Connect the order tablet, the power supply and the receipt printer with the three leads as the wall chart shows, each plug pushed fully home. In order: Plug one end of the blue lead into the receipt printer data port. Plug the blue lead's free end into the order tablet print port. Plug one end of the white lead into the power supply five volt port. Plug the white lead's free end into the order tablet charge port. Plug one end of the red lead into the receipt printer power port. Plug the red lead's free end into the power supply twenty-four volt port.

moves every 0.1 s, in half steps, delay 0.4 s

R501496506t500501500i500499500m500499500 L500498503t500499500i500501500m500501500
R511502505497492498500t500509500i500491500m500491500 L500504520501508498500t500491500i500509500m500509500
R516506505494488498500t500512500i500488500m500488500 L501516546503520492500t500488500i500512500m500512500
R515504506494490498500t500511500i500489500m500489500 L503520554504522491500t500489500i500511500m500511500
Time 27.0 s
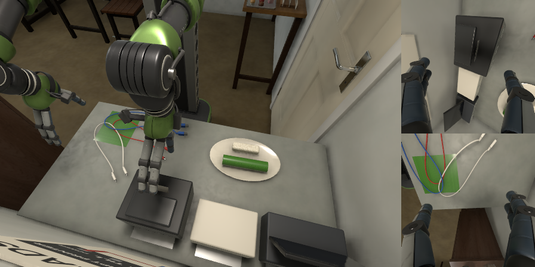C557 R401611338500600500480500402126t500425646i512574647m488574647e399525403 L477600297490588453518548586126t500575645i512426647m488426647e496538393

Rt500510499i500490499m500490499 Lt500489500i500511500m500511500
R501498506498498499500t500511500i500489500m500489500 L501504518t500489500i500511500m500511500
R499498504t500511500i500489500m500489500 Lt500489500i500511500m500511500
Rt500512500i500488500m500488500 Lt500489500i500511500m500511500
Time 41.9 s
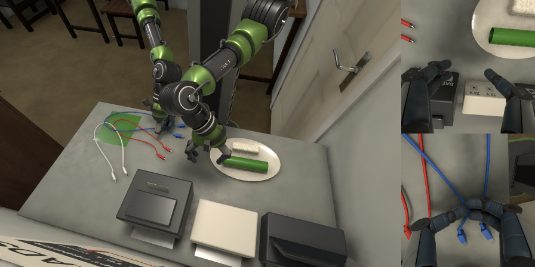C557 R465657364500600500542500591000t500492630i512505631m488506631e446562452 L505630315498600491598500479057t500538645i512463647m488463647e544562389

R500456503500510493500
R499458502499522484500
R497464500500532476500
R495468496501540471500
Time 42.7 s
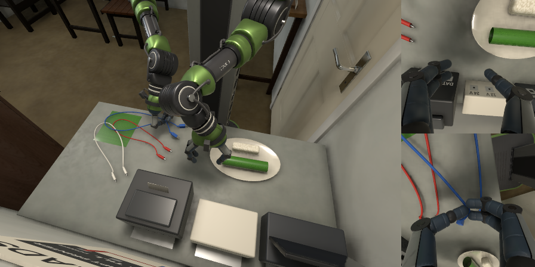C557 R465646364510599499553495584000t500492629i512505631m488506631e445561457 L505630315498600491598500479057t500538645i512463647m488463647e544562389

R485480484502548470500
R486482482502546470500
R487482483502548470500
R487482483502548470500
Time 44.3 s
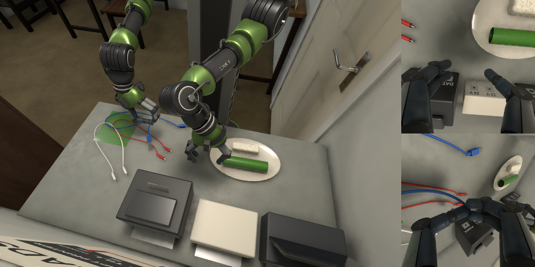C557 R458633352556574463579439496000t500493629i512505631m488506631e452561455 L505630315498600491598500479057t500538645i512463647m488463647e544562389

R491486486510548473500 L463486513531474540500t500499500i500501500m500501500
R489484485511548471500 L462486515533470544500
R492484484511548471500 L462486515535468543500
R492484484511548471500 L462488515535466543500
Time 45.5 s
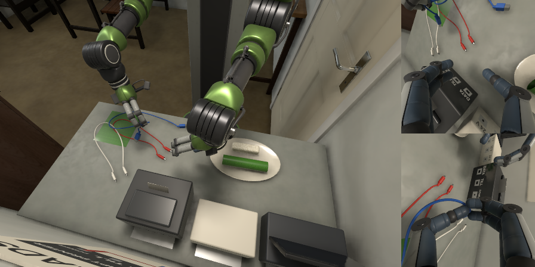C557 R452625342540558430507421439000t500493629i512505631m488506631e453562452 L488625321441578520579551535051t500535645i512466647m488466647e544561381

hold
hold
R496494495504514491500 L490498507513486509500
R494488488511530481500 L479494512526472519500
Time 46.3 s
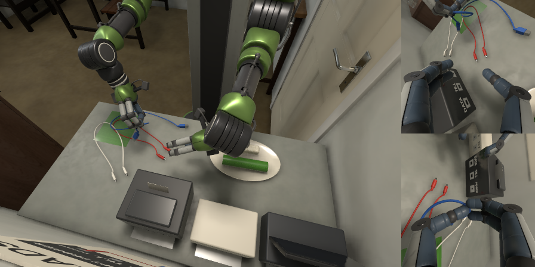C557 R451623340535559427487426434000t500493629i512505631m488506631e453562451 L484624323428567520565554554051t500535645i512466647m488466647e545561381

R488480479521542468500 L468490516542458528500
R488480479522540467500 L468490516543458529500
R488480479522540467500 L467490518544458527500
R487478478525538466500 L465492517544458527500
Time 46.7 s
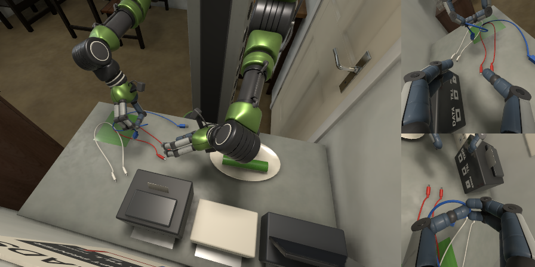C557 R449621337527562426460438433000t500493629i512505631m488506631e452562448 L479622325415550514541548578051t500535645i512466647m488466647e546561381

R487478478525538466500 L464490518544458527500
R485478477526536464500 L464490518546458526500
R485478477526534464500 L464490518544462525500
R484476474527534463500 L464490518541464525500
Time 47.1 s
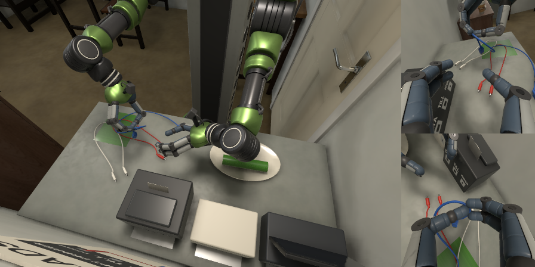C557 R447618333521567429434456439000t500493629i512505631m488506631e451562443 L473620327406533502513530595051t500535645i512466647m488466647e547561384

R484476474527532463500 L468492516535470520500
R484476471528530461500 L475492514527476517500
R481476471530528462500 L486494509517486510500
R481474469531526461500 L494496505510492507500
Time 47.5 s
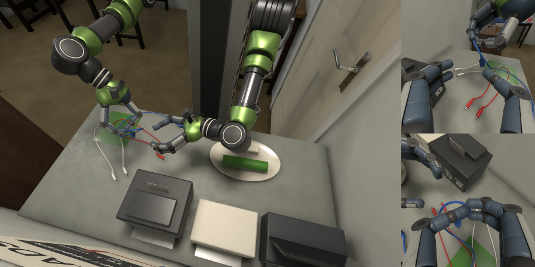C557 R444614328521574436413484453000t500493629i512505631m488506631e448562435 L466618330403519484484500599051t500535645i512466647m488466647e549562390

R479472467531524461500
R479472467528522461500
R481474471525520466500
R485478477521514471500
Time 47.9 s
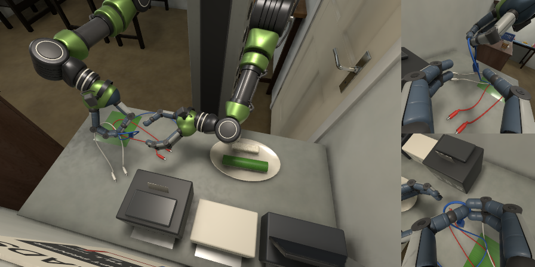C557 R441611324526578443406508467000t500493629i512505631m488506631e445561429 L462617331404514474472484595051t500535645i512466647m488466647e549562393

R491484486513508482500
R495492494506504492500
R500496500
hold
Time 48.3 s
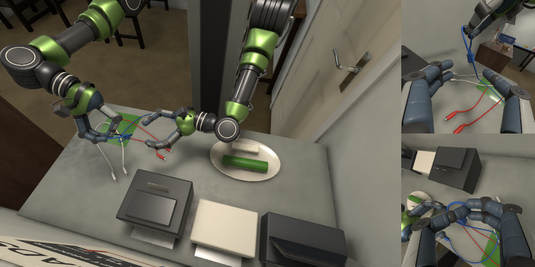C557 R438606318537580453407534483000t500493629i512505631m488506631e439559419 L461617331405513473471482594051t500535645i512466647m488466647e549562393

R502498501500500500500
hold
hold
R513506509490494500500 L513508502500508500500
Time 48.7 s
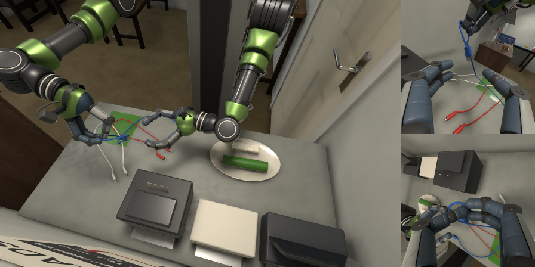C557 R437605316542580456410542489000t500493629i512505631m488506631e437558415 L461617331405513473471482594051t500535645i512466647m488466647e549562393

R524514518480486500500 L526516502499516502500
R536522526468478499500 L537524500499524502500
R539524528464474498500 L543528499500528503500
R536522526465476497500 L543528499502528501500
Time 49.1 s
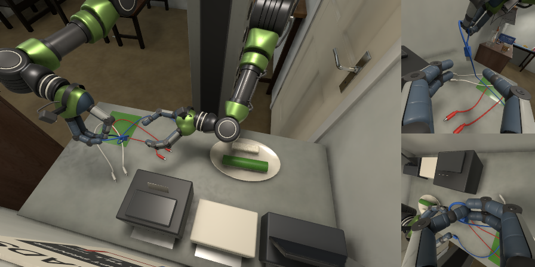C557 R437605316542580456410542489000t500493629i512505631m488506631e437558415 L461617331405513473471482594051t500535645i512466647m488466647e549562393

R529518521471480499500 L540526499502524501500
R519512514481488499500 L526516502502516501500
L513508502
R505500506
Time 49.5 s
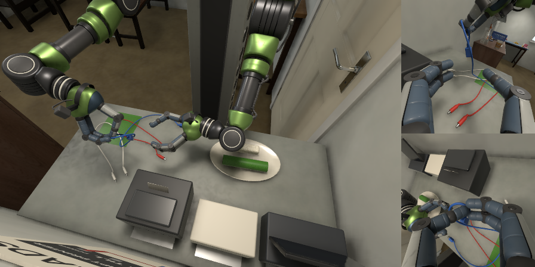C557 R442608320548571448412538471000t500493629i512505631m488506631e439559420 L467621331402512487485482597051t500535645i512466647m488466647e546561381

hold
hold
hold
hold
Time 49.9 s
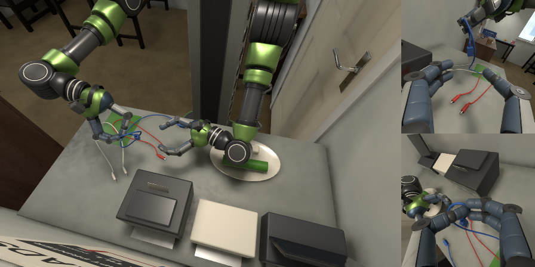C557 R446610322552565445415535461000t500493629i512505631m488506631e440560421 L471624331401511495493481598051t500535645i512466647m488466647e545559374

hold
hold
L483488503503496500500t500492500i500509500m500509500
L463476503506492499500t500498500i500502500m500502500
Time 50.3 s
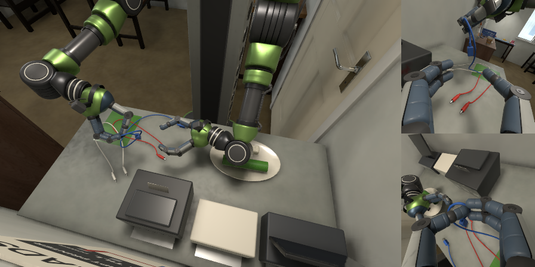C557 R446610322552565445415536461000t500493629i512505631m488506631e440560421 L471624331401511496494481598051t500535645i512466647m488466647e545559374

L443468503509486501500t500495499i500504499m500504499
L432466502510484503500t500495500i500505500m500505500
L434476502510486503500t500496500i500505500m500505500
L444488499t500497500i500504500m500504500
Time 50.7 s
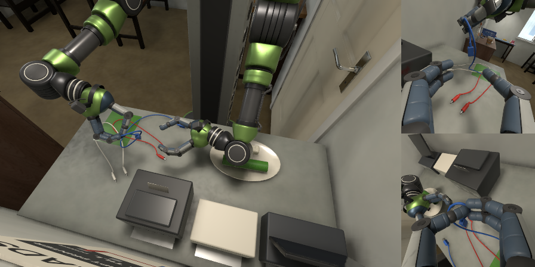C557 R446610322552565445415536461000t500493629i512505631m488506631e440560421 L471624331401511495493481598049t500533645i512467647m488467647e545559375

L458498497504494501500t500499500i500501500m500501500
L468502496t500495499i500504499m500504499
L481500499t500500501i500501500m500501500
Lt500497499i500503499m500503499
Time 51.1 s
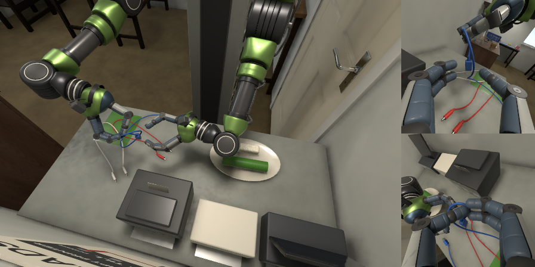C557 R446610322552565445415536461000t500493629i512505631m488506631e440560421 L459619331401512487485475596036t500527645i512474647m488474647e544560381

L499498502t500500501i500501500m500501500
Lt500496499i500503499m500503499
Lt500500501i500500501m500500501
Lt500501501i500499501m500499501
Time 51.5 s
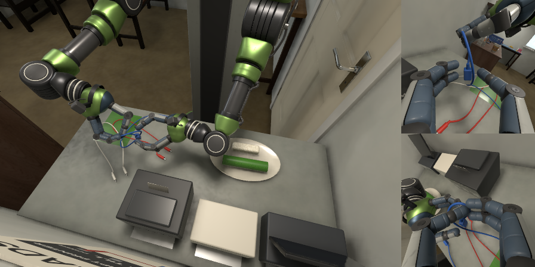C557 R446610322552565445415536461000t500493629i512505631m488506631e440560421 L454619330402512486483473595031t500524645i512476646m488476646e542560379

L509496501t500499500i500500501m500500501
L525490503t500495498i500504499m500504499
L539484501t500498499i500502499m500502499
L545482496t500501501i500501500m500501500
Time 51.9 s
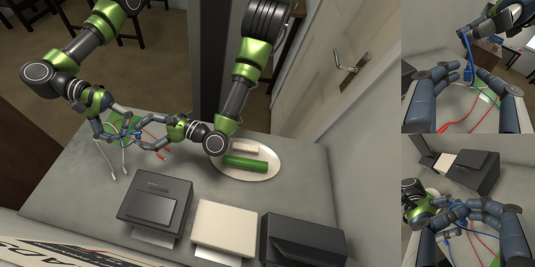C557 R446610322552565445415536461000t500493629i512505631m488506631e440560421 L454619330402512486483474595027t500523645i512478646m488478646e542560379

L539484487
L526488472i500499501m500499501
L513494462
L499500460
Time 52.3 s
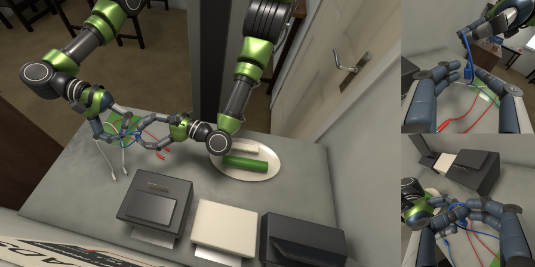C557 R446610322553565445415536461000t500493629i512505631m488506631e440560421 L457618330402512486483473595024t500520644i512479646m488479646e544561381

L488502466
L477502481
L473500500
L478498516
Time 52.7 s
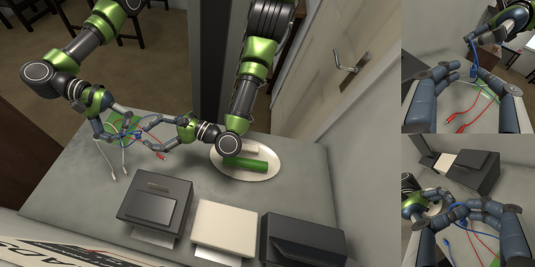C557 R446610322552565445415536461000t500493629i512505631m488506631e440560421 L462616325402511486483474595028t500523646i512478647m488478647e544560378

L484498528
L490500535
L490502535
L488506533
